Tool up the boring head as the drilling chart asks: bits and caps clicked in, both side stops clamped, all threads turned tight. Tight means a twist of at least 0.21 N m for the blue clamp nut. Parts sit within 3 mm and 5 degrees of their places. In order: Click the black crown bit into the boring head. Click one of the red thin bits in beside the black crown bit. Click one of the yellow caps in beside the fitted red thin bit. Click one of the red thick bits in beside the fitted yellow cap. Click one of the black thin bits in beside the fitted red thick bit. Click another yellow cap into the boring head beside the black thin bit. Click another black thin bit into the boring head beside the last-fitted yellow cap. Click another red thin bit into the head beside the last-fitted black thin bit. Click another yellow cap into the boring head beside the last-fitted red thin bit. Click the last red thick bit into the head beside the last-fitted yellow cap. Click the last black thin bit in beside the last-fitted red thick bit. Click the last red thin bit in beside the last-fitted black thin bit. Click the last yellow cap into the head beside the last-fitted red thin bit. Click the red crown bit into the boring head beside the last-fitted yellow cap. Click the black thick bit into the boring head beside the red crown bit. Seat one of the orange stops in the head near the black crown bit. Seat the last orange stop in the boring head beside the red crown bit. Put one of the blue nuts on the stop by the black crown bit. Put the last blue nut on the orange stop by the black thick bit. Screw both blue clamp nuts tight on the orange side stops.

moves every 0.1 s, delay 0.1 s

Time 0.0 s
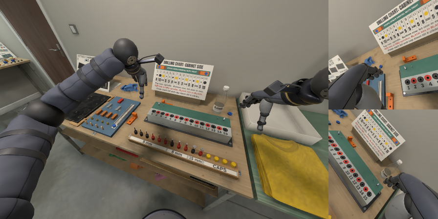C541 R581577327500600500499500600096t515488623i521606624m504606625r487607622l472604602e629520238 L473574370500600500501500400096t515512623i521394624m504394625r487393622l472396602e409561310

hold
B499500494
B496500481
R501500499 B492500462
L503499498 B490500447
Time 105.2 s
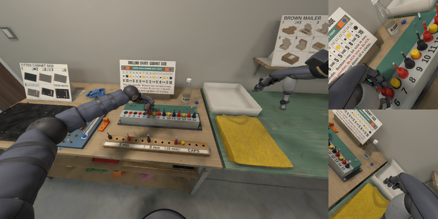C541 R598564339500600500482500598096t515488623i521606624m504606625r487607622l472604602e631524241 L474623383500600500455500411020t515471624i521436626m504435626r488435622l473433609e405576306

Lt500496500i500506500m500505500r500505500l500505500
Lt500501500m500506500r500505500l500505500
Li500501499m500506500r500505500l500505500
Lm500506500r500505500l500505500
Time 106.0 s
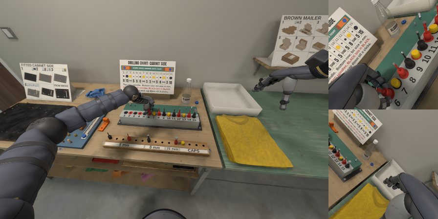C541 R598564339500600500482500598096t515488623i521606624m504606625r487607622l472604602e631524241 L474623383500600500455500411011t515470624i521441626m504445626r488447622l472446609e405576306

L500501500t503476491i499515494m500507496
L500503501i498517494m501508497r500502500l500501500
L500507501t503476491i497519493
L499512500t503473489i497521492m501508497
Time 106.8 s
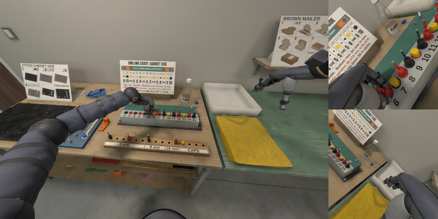C541 R598563339500600500482500598096t515488623i521606624m504606625r487607622l472604602e631525242 L474625384500600501455501411007t514467624i524442626m504447624r488450622l472448609e405577307

L500511500e500500500
L500506501
L500502501
L500499501499500500500
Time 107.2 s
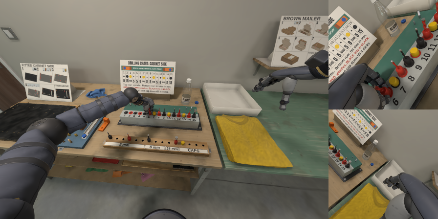C541 R598564339500600500482500598096t515488623i521606624m504606625r487607622l472604602e631524241 L474625384500600500455500411008t514467623i519440626m503448624r488450622l472448609e405576306

L500498501
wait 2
Lt502483494i501512496m501504498
Lt500501500i500501500m500501500
Lt500501500i500499500m500498500r500498500l500498500
Lt500502500i499497500m500497500r500497500l500497500
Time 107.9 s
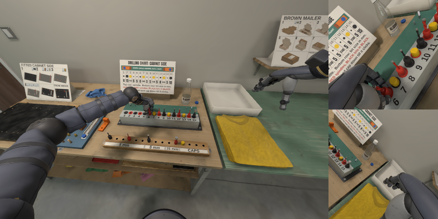C541 R598563339500600500482500598096t515488623i521606624m504606625r487607622l472604602e631524241 L474625383500600500455500411010t514468624i519439627m503447625r488450622l472448609e405576306

Lt500502500i499496500m500495500r500495500l500495500
Lt500506500i500493499m500490500r500492499l499490500
Lt500508500i501494499m500487500r500488500l500489500
Lt501505500i502497499r500491500
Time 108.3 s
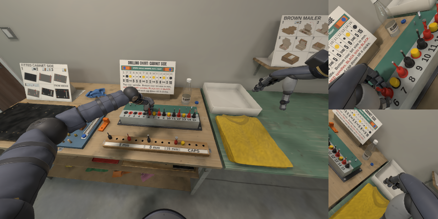C541 R598564339500600500482500598096t515488623i521606624m504606625r487607622l472604602e631524241 L474625383500600500455500411022t514473624i518433626m503439624r488443621l472440609e405576306

Lt501500500i502499500m501495501r500490501l501492500
Lr500494500
hold
L500499500
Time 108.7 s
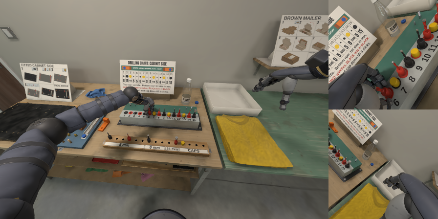C541 R598564339500600500482500598096t515488623i521606624m504606625r487607622l472604602e631524241 L474625383500600500455500411029t515475624i520431626m504431625r488432622l473430609e405576306

L500492500l500499500
L500479500
L497467498
L492458494
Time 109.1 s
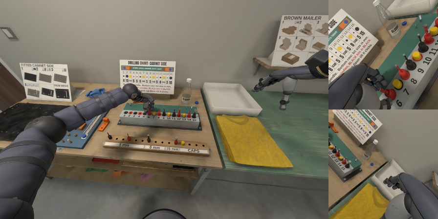C541 R598564339500600500482500598096t515488623i521606624m504606625r487607622l472604602e631524241 L474619383500600500455500411028t515475624i521431626m504431625r488431621l473429609e405574306

L482465487
L468483478e467490481
L459500471
L456507469
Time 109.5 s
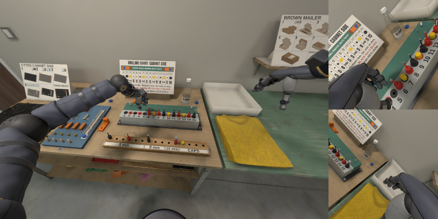C541 R598564339500600500482500598096t515488623i521606624m504606625r487607622l472604602e631524241 L464607376500600500455500411028t515475624i521431626m504431625r488431621l473429609e396568302

L457508469
L457508469
L457508469
L457507469
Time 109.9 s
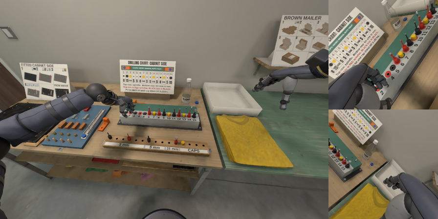C541 R598563339500600500482500598096t515488623i521606624m504606625r487607622l472604602e631524241 L446611363500600501455500411028t515475624i521431626m504431625r488431621l473429609e380569287

L457507469
L457508469
L461515472
L468526477
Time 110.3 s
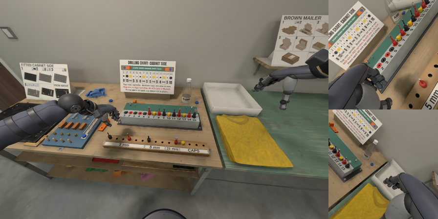C541 R598563339500600500482500598096t515488623i521606624m504606625r487607622l472604602e631524241 L428614350500600500455500411028t515475624i521431626m504431625r488431621l473429609e368567268

L479536485
L491541494e498503493
L498539499
L500530501
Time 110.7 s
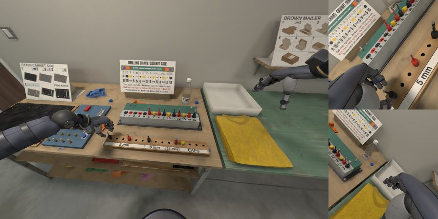C541 R598563339500600500482500598096t515488623i521606624m504606625r487607622l472604602e631524241 L421629345500600500455500411028t515475624i521431626m504431625r488431621l473429609e364567258

L500519500
L500508499
hold
L500500500
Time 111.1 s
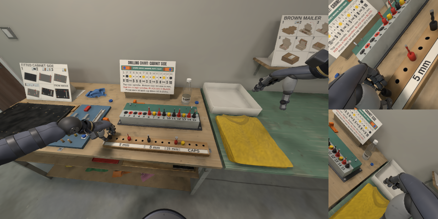C541 R598563339500600500482500598096t515488623i521606624m504606625r487607622l472604602e631524241 L420636345500600500455500411028t515475624i521431626m504431625r488431621l473429609e365570259

hold
Lt500496501i500506500m500505500r500505500l500505500
hold
Lt500495500i500507500m500505500l500505500
Lt500494500i500507500m500505500r500505500l500505500
Lt500494500i501507500m500505500l500505500
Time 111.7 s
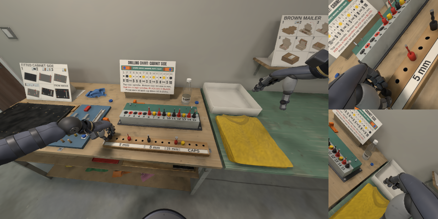C541 R598563339500600500482500598096t515488623i521606624m504606625r487607622l472604602e631524241 L420636345500600500455500411018t515471625i521438626m504437625r488436621l472434609e365570259

Lt500500499i500502500m500505500r500505500l500505500
Lt500500499i500501499m500506500r500505500l500505500
Lm500505500r500505500l500505500
Lm500506500r500505500l500505500
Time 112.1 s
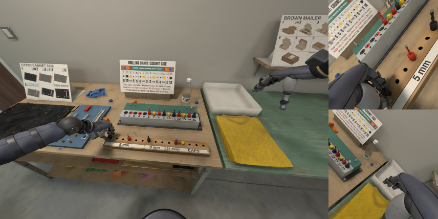C541 R598563339500600500482500598096t515488623i521606624m504606625r487607622l472604602e631524241 L420636345500600500455500411014t515470625i521440626m504442626r488442622l472440609e365570259

Lt500494499i500505499m500501499r500505500l500505500
Lt501485496i500509498m500502498
Lt501481494i499510497m500502497
L500492500t502483495m500504498
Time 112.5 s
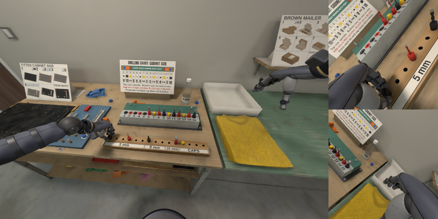C541 R598563339500600500482500598096t515488623i521606624m504606625r487607622l472604602e631524241 L420636345500600500455500411012t515470624i521441626m504445626r488448622l472446609e365570259

L500478500t502484495i499512496m500505498r500502500l500501500
L501463502
L504453503t502483495m501506498
L514458511t502481494i499514495
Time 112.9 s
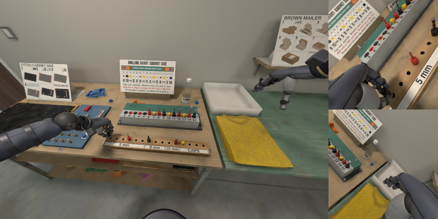C541 R598563339500600500482500598096t515488623i521606624m504606625r487607622l472604602e631524241 L421628345500600500455500411010t515468624i521441626m504445625r488449622l472447609e364567258

L528473523t502479492i499515494m501506497
L539488533t503478492i499516494
L543495537e526507550
L543497537m500507497e529505548
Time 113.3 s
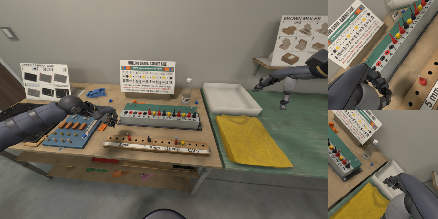C541 R598563339500600500482500598096t515488623i521606624m504606625r487607622l472604602e631524241 L431615353500600500455500411009t515467624i522441626m504445625r488450622l472448609e369568270

L543497535e532504545
L543497535
L542497536
L542498535
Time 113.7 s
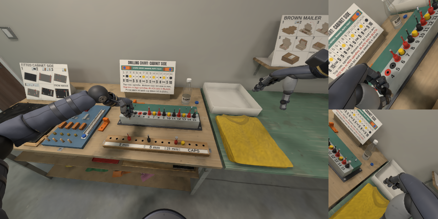C541 R598563339500600500482500598096t515488623i521606624m504606625r487607622l472604602e631524241 L449614369500600499455499411009t515467624i522441626m504446625r488450622l472448609e383570290

L541498533
L531503526
L516512513
L504515503
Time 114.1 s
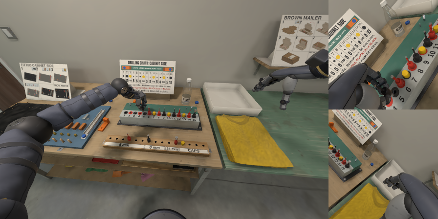C541 R598563339500600500482500598096t515488623i521606624m504606625r487607622l472604602e631524241 L466614383500600499455499411009t515467624i522441626m504446625r488450622l472448609e399571303

L499508500
hold
L499500500
hold
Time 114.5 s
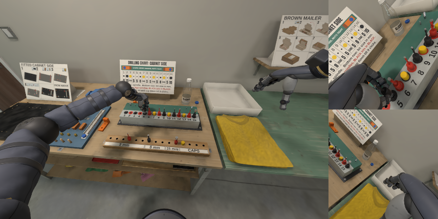C541 R598563339500600500482500598096t515488623i521606624m504606625r487607622l472604602e631524241 L467618384500600500455500411009t515467624i522441626m504446625r488450622l472448609e401573304

L500501500
L499502500501500499500
L499503501
L499504500
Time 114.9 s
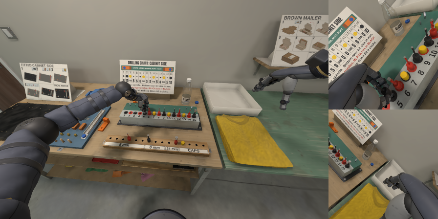C541 R598563339500600500482500598096t515488623i521606624m504606625r487607622l472604602e631524241 L467619384501600500455501411009t515467624i522441626m504446625r488450622l472448609e400574304

L500504500
L500505500
L500504500
hold
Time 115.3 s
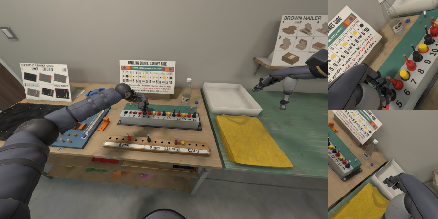C541 R598563339500600500482500598096t515488623i521606624m504606625r487607622l472604602e631524241 L466620384501600501455501411009t515467624i522441626m504446625r488450622l472448609e400575303

Li498517493m501505497
hold
hold
L500506500t504472488i498521491m500507497
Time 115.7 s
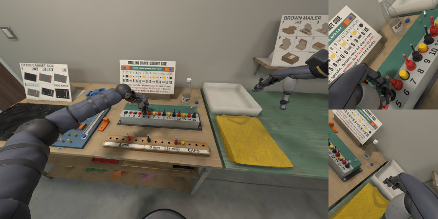C541 R598563339500600500482500598096t515488623i521606624m504606625r487607622l472604602e631524241 L467621384501600501455501411009t515467624i522441626m504446625r488450622l472448609e400575303

L500512500t504470487
L500516500i497522490m500508496
L500518500m501508496e500503499
L500517500e500503499
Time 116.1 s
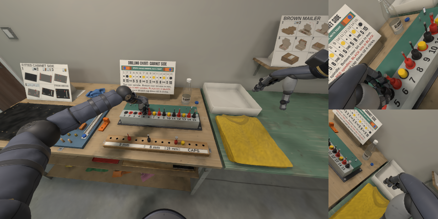C541 R598563339500600500482500598096t515488623i521606624m504606625r487607622l472604602e631524241 L467623385501600502455502411007t514466623i525442626m503447625r488450622l472448609e401576304

L500519500t505470487i495518493
L501517501
hold
L501507501
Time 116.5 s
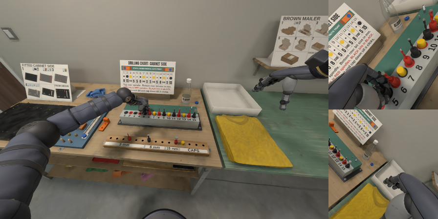C541 R598563339500600500482500598096t515488623i521606624m504606625r487607622l472604602e631524242 L466625385501600502455502411006t512466623i525442626m504447624r488450622l472448609e400577304

L501503501
L501500501
L501498501
hold
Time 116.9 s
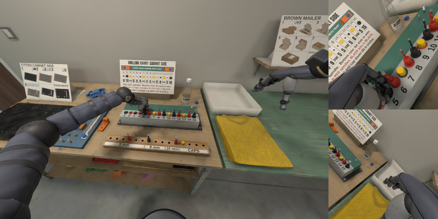C541 R598563339500600500482500598096t515488623i521606624m504606625r487607622l472604602e631524241 L466625384501600501455501411006t512466623i524442626m504446625r488450622l472448609e400576303

hold
Lt503485495i497510496m500504498
Lt500501500i500501500m500501500
Lt500502500i500499500m500498500r500498500l500498500
Lt500502500i501497500m500497500r500497500l500497500
Lt500502500i500496500m500495500r500495500l500495500
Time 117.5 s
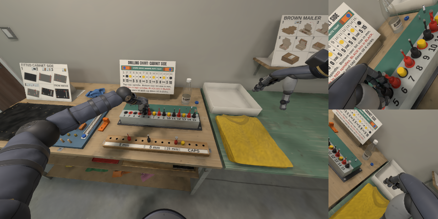C541 R598563339500600500482500598096t515488623i521606624m504606625r487607622l472604602e631524241 L466625384501600501455501411011t512469624i525440626m504445625r488449622l472447609e400576303

Lt501506500i500492500m500490500r500492499l499490500
Lt503508500i498492499m500489500r500488500l500488500
Li497495499
L500500500t502501500m500496500r500490501l501492500
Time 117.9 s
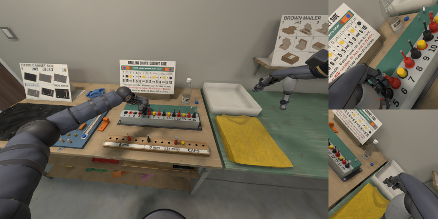C541 R598563339500600500482500598096t515488623i521606624m504606625r487607622l472604602e631524241 L466624384501600501455501411027t513476624i524432626m504434625r488438621l472435609e400576303

Li498500500
hold
hold
L500492500
